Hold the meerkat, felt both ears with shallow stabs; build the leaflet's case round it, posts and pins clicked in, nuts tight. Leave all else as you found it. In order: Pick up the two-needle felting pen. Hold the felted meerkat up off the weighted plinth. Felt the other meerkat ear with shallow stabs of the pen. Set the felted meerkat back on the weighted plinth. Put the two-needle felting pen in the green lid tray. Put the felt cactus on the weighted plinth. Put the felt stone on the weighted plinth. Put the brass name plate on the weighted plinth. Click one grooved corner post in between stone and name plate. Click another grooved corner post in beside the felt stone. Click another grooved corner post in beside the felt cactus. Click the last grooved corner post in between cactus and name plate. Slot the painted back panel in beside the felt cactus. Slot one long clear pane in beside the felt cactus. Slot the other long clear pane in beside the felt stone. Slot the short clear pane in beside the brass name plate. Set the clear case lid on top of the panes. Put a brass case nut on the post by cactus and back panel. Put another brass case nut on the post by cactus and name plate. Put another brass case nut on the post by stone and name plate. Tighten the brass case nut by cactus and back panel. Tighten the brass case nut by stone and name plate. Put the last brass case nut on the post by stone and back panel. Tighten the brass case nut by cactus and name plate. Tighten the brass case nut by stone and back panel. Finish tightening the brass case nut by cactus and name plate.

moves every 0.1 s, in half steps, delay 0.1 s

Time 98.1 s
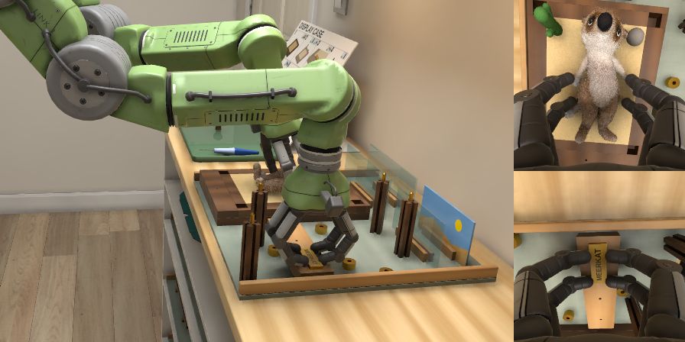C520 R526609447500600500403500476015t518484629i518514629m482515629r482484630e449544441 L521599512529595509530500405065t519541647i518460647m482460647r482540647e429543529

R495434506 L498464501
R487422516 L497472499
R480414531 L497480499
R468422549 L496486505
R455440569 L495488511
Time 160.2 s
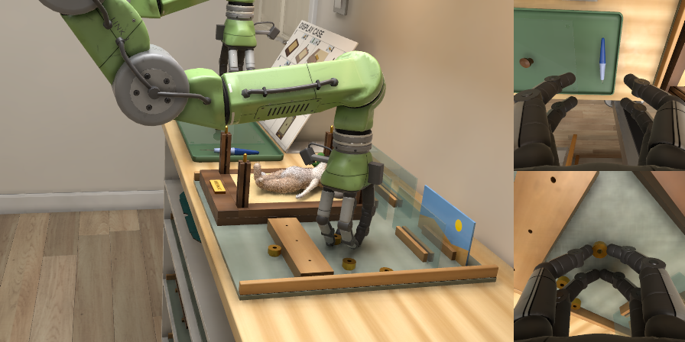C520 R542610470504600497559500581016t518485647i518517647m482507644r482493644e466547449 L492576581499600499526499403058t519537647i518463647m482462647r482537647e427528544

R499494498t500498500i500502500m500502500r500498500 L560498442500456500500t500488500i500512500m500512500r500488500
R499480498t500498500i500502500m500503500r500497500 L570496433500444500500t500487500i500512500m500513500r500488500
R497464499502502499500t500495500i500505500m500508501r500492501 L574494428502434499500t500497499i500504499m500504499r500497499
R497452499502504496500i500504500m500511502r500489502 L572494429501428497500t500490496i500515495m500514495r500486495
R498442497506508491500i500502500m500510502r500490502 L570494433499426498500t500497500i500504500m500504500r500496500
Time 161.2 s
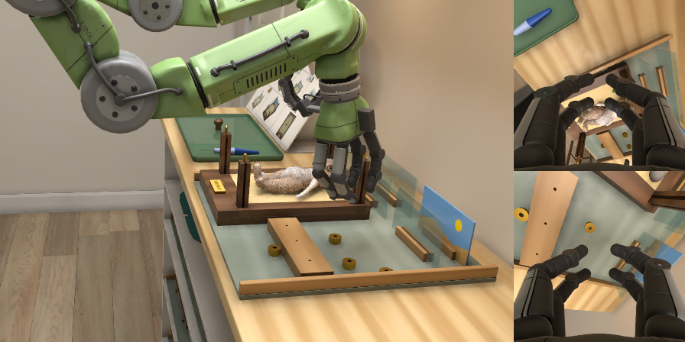C520 R542585468527596508571475566028t518478647i518522647m482521646r482479647e454550444 L530574546499600500599501485009t519513645i518489645m482488645r482512645e455529539

R495454493508516483500 L564494442499452498500t500506503i500491504m500492504r500508504
R499476498 L548498457499468498500m500493503r500507503
R498492501 L531498474501482497500t500505502
L514498488501492497500
L501498497499498498500i500499500
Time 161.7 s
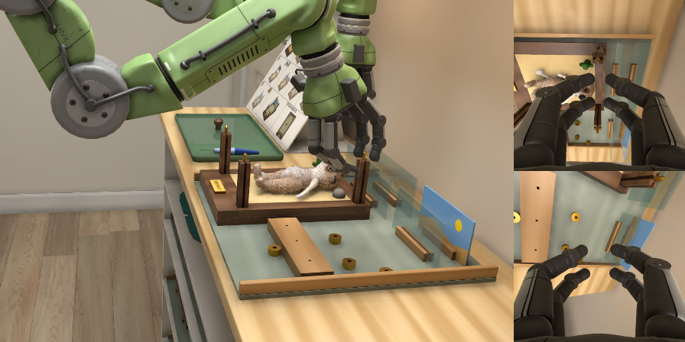C520 R541575466541591510574460554029t518478647i518522647m482522646r482478646e448551443 L546573532499600500597501524014t519515647i518485647m482486646r482515646e470524534

hold
hold
hold
hold
hold
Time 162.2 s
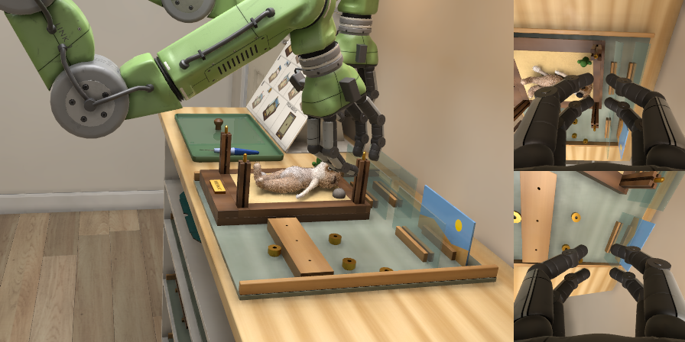C520 R541575466541591510574460554029t518478647i518522647m482522646r482478646e448551443 L546573532500600500597500525015t519515647i518485647m482485647r482515646e470524534

hold
hold
R497498502
L497498502
L497498502
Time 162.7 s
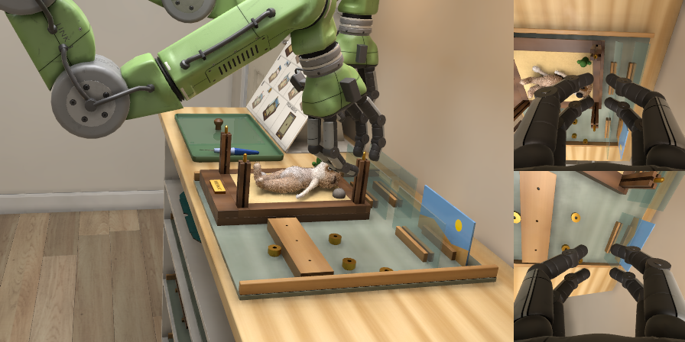C520 R541575466541591510574460554029t518478647i518522647m482522646r482478646e448551443 L546573532500600500597500525015t519515647i518485647m482485647r482515646e470524534

hold
hold
B503500500
B512500500
B522500500
B525500500
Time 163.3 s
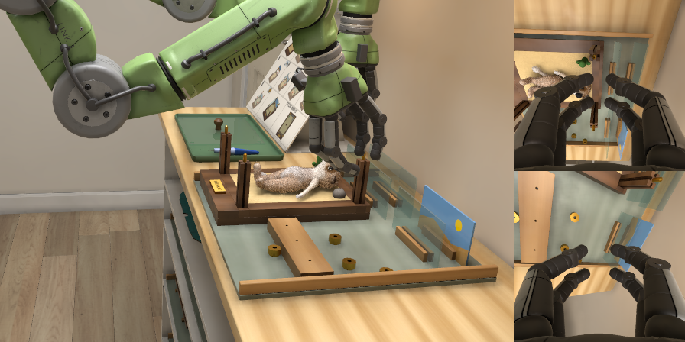C520 R543574467542590510574460554029t518478647i518522647m482522646r482478646e453551444 L548572533500600500597500525015t519515647i518485647m482485647r482515646e475524535

B518500500
hold
hold
hold
hold
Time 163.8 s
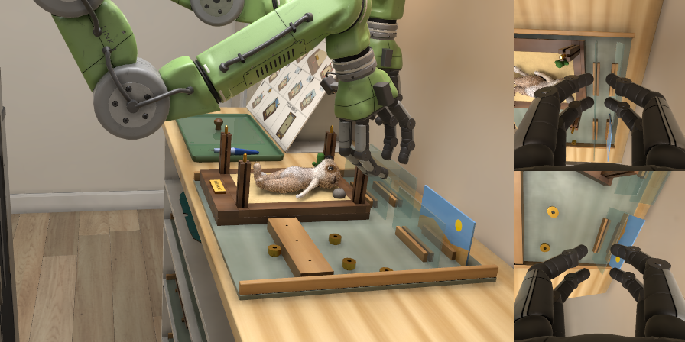C520 R553576469540591510574461554029t518478647i518522647m482522646r482478646e457551445 L557575535499600500597501525015t519516647i518485647m482485647r482515646e479524536

hold
hold
hold
hold
hold
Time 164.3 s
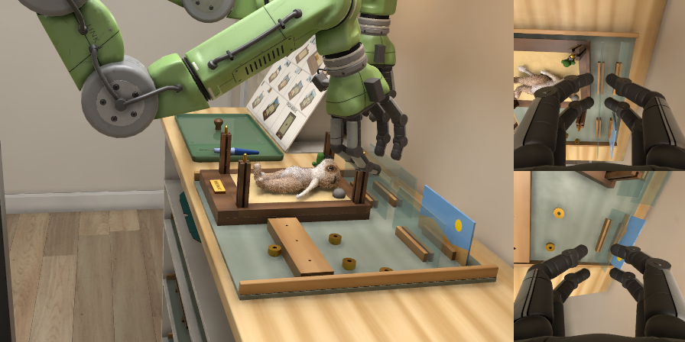C520 R551575469541591510574460554029t518478647i518522647m482522646r482478646e457551445 L555574534500600500597500525015t519515647i518485647m482485647r482515646e479524536

hold
R508500504499504503500t500505500i500495500m500496500r500504500 L491508497
R530508511498508508500i500494500m500495500r500505500 L494526499
R554518519496514519500t500505500i500494500 L499544498
R573524525495522528500i500497499 L502552499
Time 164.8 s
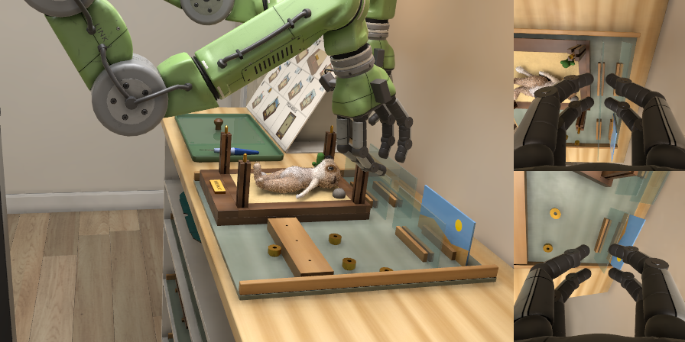C520 R553575470539592509577463552021t518482647i518519647m482519646r482481646e462550446 L554576534500600500597500525015t519515647i518485647m482485647r482515646e479525536

R586526531496528537500t500505498i500492497m500493498r500507498 L502546499
R590526533498532540500t500501500i500498500m500499500r500501500 L497532499501502497500
R577520527499528534500i500501501m500500501 L494516499
R560516520501522523500r500498501
R538514513502514513500
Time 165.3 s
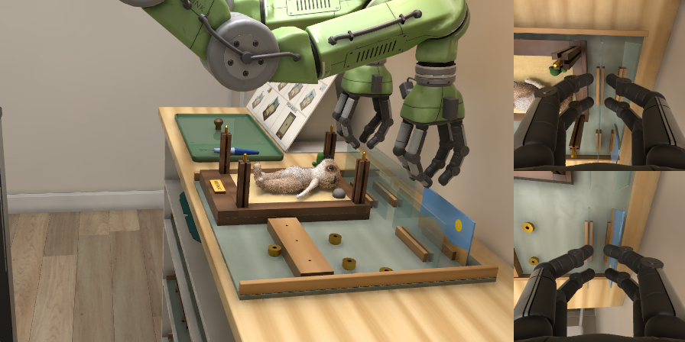C520 R575584477507600499595493531013t518485646i518514646m482515646r482485646e497533457 L555587534500600500597500524015t519515647i518485647m482485647r482515646e477529536

R520512508502506506500
R507508503
hold
hold
hold
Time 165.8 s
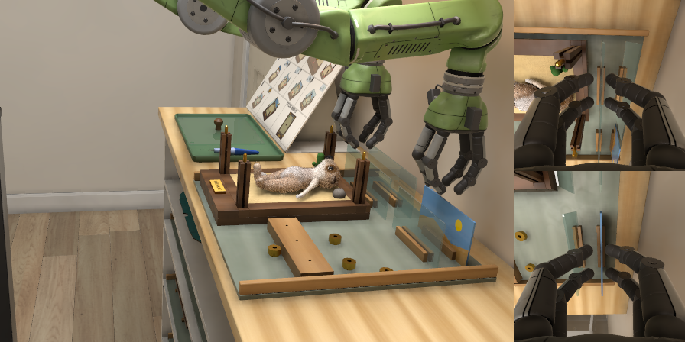C520 R581587479500600500597500525015t518485647i518515647m482516647r482484646e506524459 L555587533501600500597499524015t519515647i518485647m482485647r482515646e477529536

R499516503 L500516500
R501536502502502499500 L504536499498498501500
R500542500 L504542499
R500536500 L500536500500500500500
R497520499 L496520501
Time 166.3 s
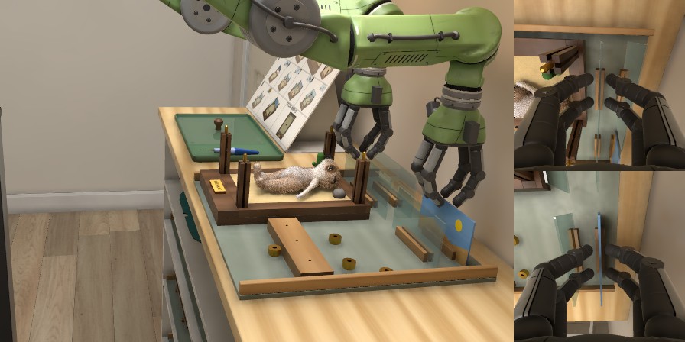C520 R582594480500600501597500524015t518485647i518515647m482516647r482484646e508523459 L556594534500600500597501525015t519516647i518485647m482485647r482515646e478529536

L496504501
hold
hold
hold
hold
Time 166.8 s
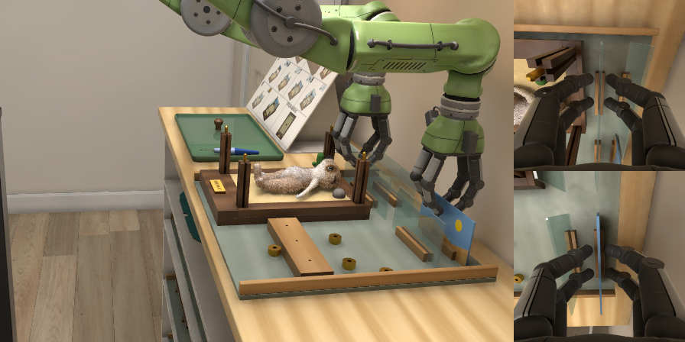C520 R582596480500600501597499524015t518485647i518515647m482516647r482484646e507524459 L556596533500600500597500524015t519515647i518485647m482485647r482515646e478529536

Rt500505500i500495500m500494500r500505500 Lt500495500i500505500m500505500r500495500
hold
Rt500505500i500494500m500494500r500505500 Lt500495500i500505500m500505500r500495500
Rt500505500i500494500m500494500r500505500 Lt500495500i500506500m500505500r500495500
Rt500505500i500494500m500494500r500505500 Lt500495500i500505500m500505500r500495500
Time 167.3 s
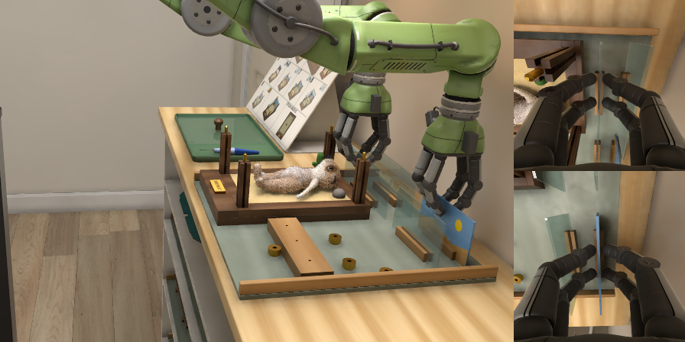C520 R582596480500600501597499524005t518490647i518511647m482511647r482489647e507524459 L556596534500600500597500524006t519511647i518489647m482489647r482511647e478529536

Rt500505500i500495500m500495500r500505500 Lt500495500i500506500m500505500r500495500
Rt500505497i500492496m500492496r500507497 L497488499t500495498i500508497m500507497r500493497
Rt500515491i500477487m500477487r500521488 L497470499t500485491i500523487m500522487r500479488
Rt500524485i500465476m500465476r500533478 L498450501t500476485i500534476m500534477r500467478
Rt500527483i500463473m500462472r500536474 L496434501t500474483i500537473m500536474r500464475
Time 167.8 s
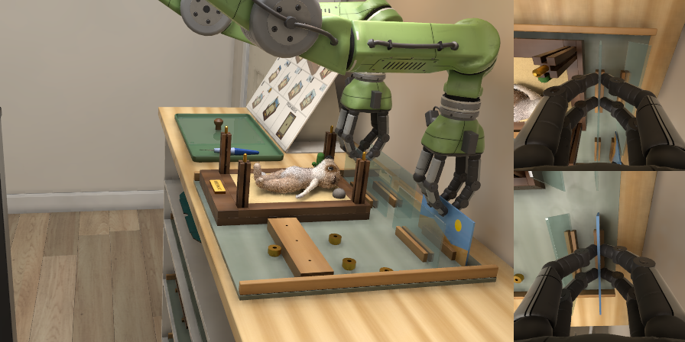C520 R582596480500600501597500524000t518493646i518507647m482507647r482493646e507524459 L556593533500600500597500524000t519507647i518493647m482493647r482507646e478529536

Rm500463473r500535475 L496426501499502498500i500536474r500465475
L492426498497504495500
R496488501i500464474 L484428499496510491500
R496472501 L473434496495520486500
R496452501 L464442493494528485500
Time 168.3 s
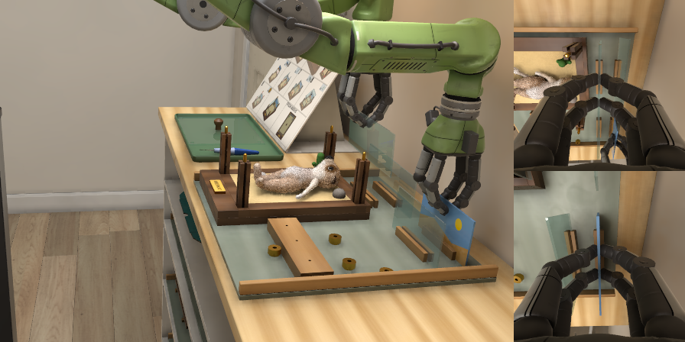C520 R582595480500600501597499524000t518494646i518506646m482506646r482494646e507524459 L555574533505600498598496521000t519506646i518494646m482494646r482506646e475527536

R496436501 L456448492496534483500
R492428503499498498500 L447452490498542482500
R485430506498498497500 L438458487501548480500
R470436520496496491500 L432468486503550483500
R450440537494490480500 L432476486508552490500
